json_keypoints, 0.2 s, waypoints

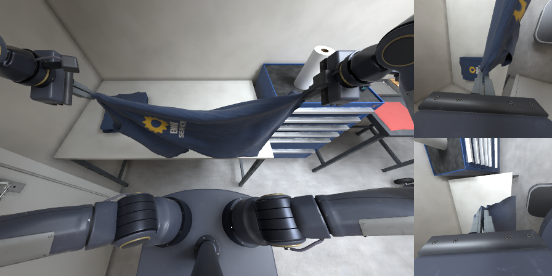R 376 -305 1307, 49 0 -87, -87 0 -49, 5. L 376 355 1308, 50 0 -87, -87 0 -50, 3. Base. Head 0 57. Camera 41 0 1587, 54 0 -84, 0 -100 0
{"right": {"points": [316.7, -304.6, 1411.4, 386.8, -304.8, 1313.3, 365.2, -304.8, 1301.0]}, "left": {"points": [316.8, 355.8, 1412.1, 366.5, 355.5, 1302.2, 386.4, 355.5, 1313.6]}, "base": [0.0, 0.0, 0.000], "head": [0.000, 0.999]}

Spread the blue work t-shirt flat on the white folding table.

{"right": {"points": [323.2, -304.6, 1364.9, 385.0, -304.8, 1261.5, 367.0, -304.8, 1252.7]}, "left": {"points": [323.4, 355.8, 1355.5, 365.2, 355.5, 1242.4, 387.7, 355.5, 1253.5]}}
